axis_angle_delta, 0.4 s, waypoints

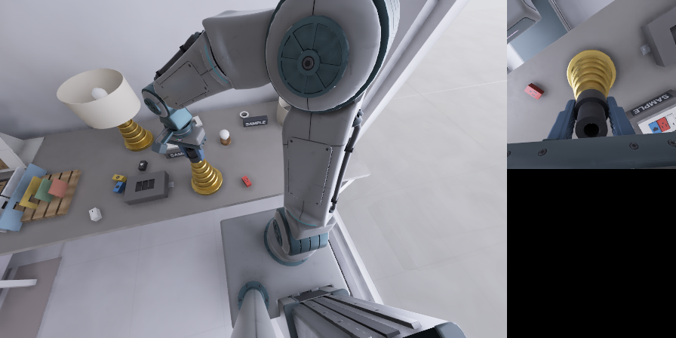R 362 258 193, 0 0 -100, 44 90 0, 40. Base. Head -12 59. Camera -10 135 657, 51 -11 -85, -21 -98 0

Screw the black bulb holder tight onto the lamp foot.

position: 0.0 0.0 -0.1; rotation: -0.01 0.00 -1.00 42.8; gripper: 3.6
base: 0.0 0.0 0.0
head: -0.1 -0.2
